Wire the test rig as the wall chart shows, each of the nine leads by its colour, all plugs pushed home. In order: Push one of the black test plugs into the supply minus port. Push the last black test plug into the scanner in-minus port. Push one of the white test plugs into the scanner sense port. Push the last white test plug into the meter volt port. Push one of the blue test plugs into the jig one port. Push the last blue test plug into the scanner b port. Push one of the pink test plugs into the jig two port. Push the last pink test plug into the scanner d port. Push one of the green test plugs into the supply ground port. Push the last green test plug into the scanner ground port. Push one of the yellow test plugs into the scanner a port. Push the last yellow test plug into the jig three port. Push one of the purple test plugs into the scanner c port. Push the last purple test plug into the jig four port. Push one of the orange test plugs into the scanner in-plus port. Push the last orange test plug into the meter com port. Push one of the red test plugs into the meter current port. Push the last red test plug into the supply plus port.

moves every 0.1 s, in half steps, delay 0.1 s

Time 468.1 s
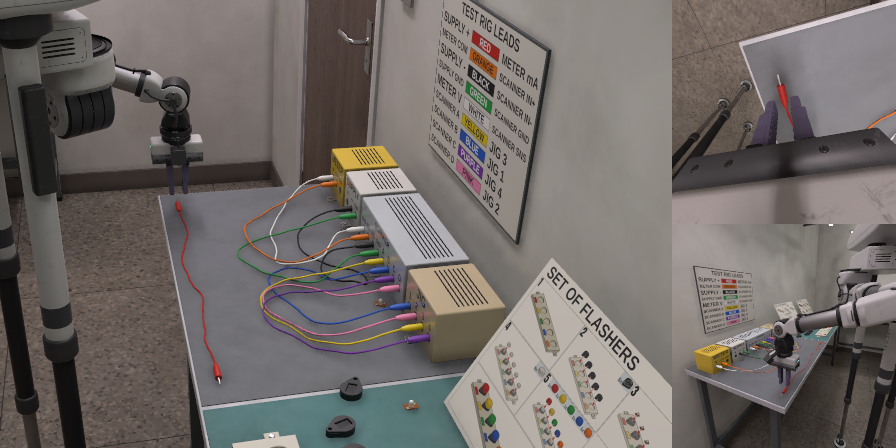C528 R421726703500600500597500525019e337638686

R500536500
R500524500
hold
R500504500
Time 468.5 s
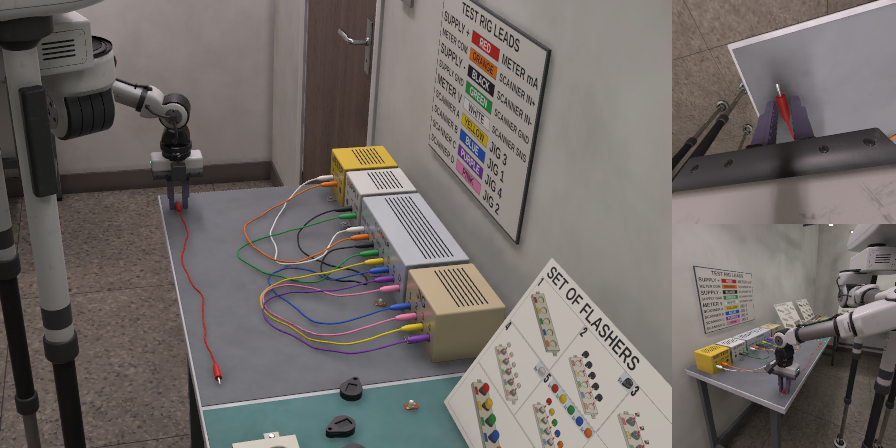C528 R421735702500600500597500524019e338642687

hold
hold
R500504500500500500481
hold
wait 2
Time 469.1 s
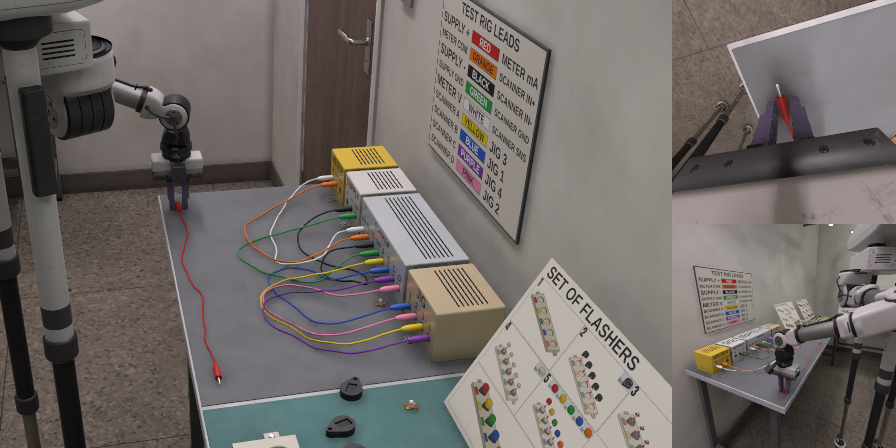C528 R421735702500600500597500524018e339642687

hold
hold
R500492500
R501468501
R510448501500504500500
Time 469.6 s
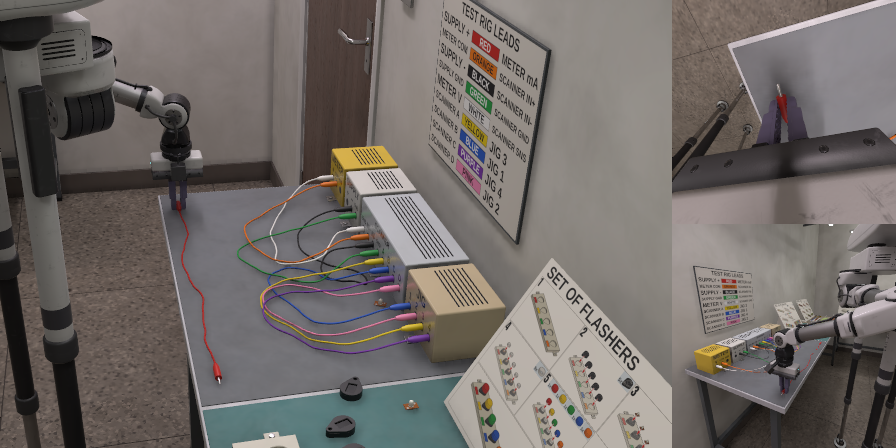C528 R421734702500600500597500524010e338642687

R523440501500512500500
R534448504500518500500
R541462505500522500500e535476523
R551474505500528500500
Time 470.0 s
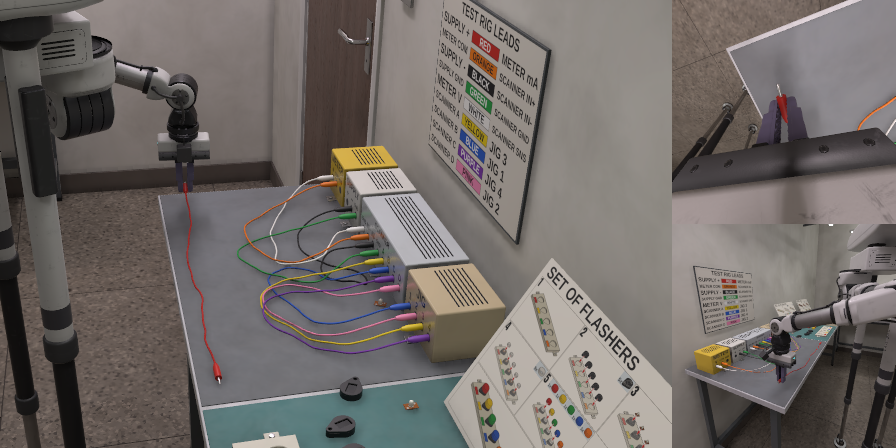C528 R426722703500600500599500515010e340636688

R563478507500534500500
R570484506500538500500
R571488507500538500500
R573492508500538500500
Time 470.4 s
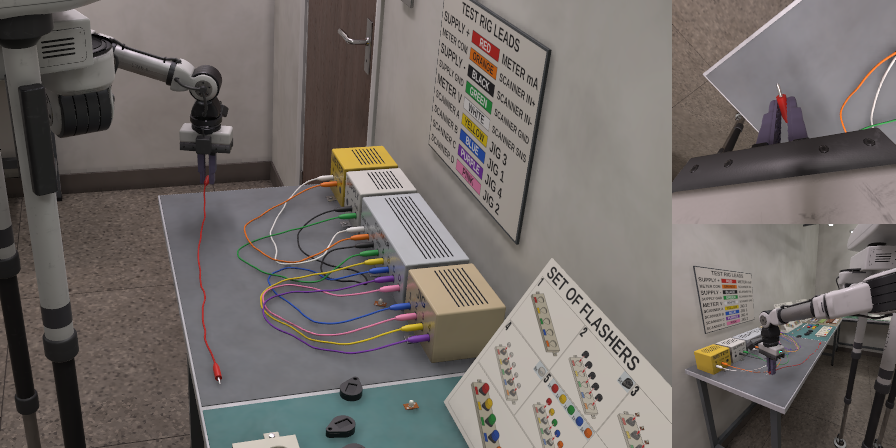C528 R439718704500600500599500490010e351634695

R571496507501538499500e567502527
R571500507501540499500e567502524
R573500508500540500500e571506523
R573498508500538500500e571508520
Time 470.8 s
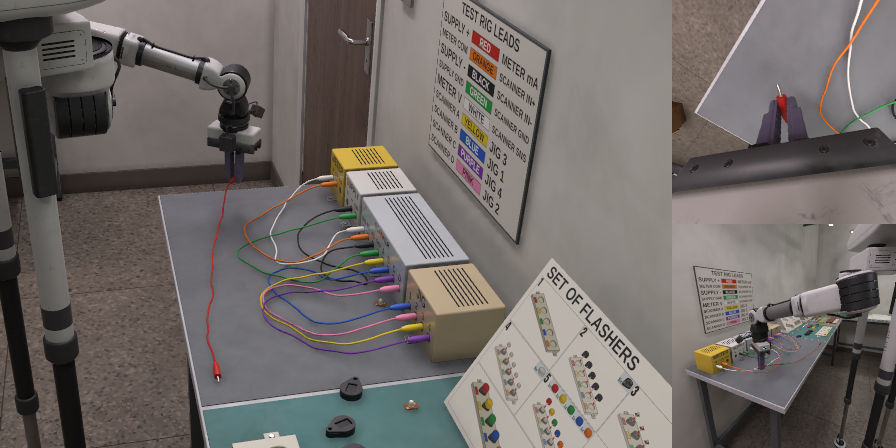C528 R454717706500600500592500462010e365635701

R571500507501538499500e569508516
R571500507501538499500e569508513
R571500507500538500500e569506510
R573500508500538500500
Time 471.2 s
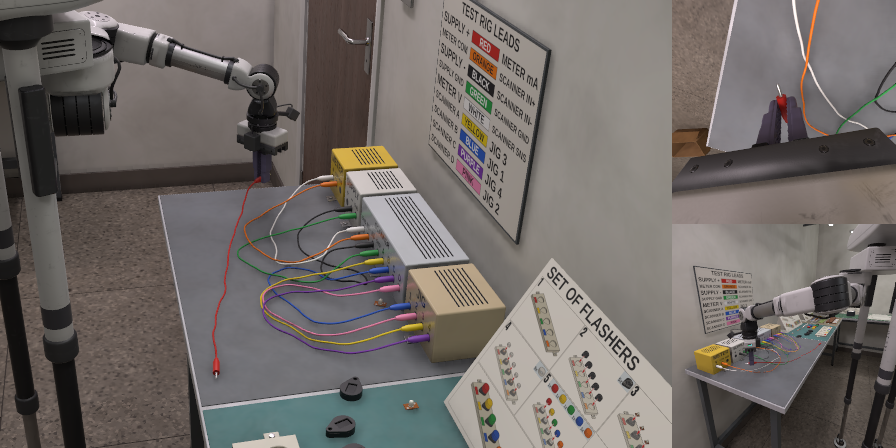C528 R470717708500600500578500438010e380637704

R571500507501538499500
R571500507501538499500
R570500508501540499500
R570504508500540500500e568506496
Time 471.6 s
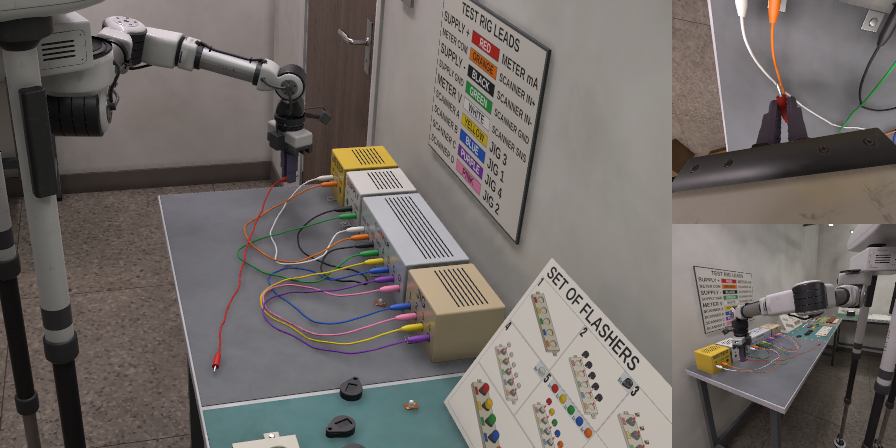C528 R485717709500600500558500418010e395639706

R564514509500538500500
R553530507501536499500
R540546506501532499500
R533542508501524499500
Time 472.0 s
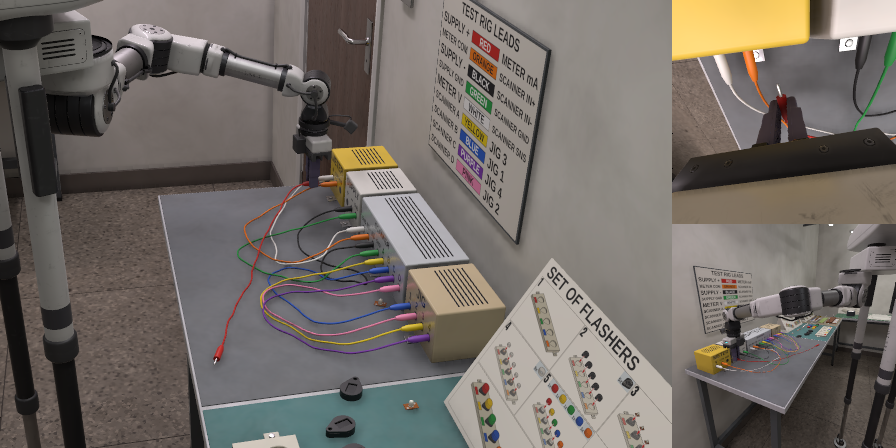C528 R497722711500600500533500406010e408642704

R532524509500512500500
R524508506500504500500
hold
hold
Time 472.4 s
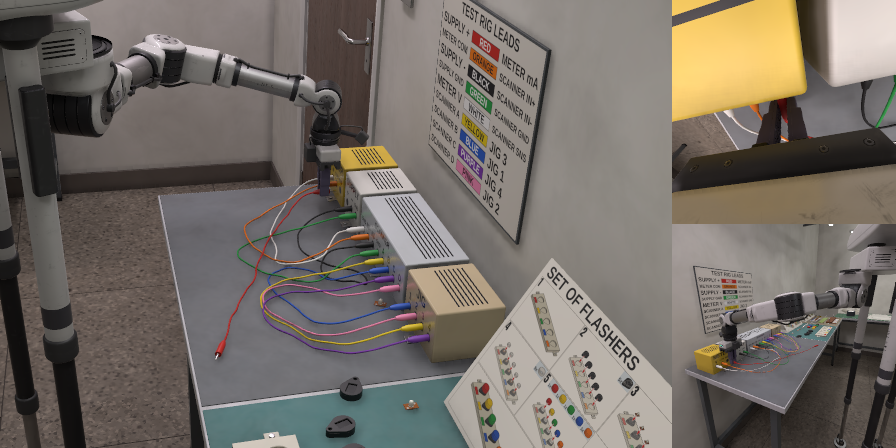C528 R503727712500600500525500403010e415647703

hold
hold
R506500502
R510498504
R514500505
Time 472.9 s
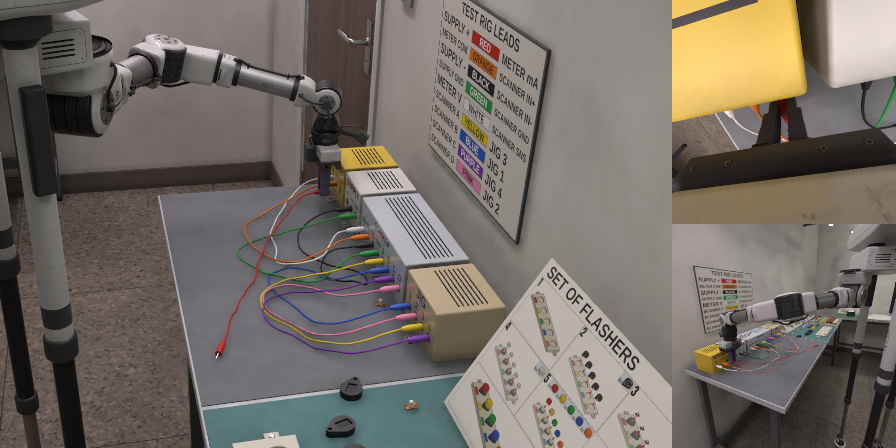C528 R503726713500600500525500403010e416647703

R514500505e520496496
R519500503
R520498504
R522500506
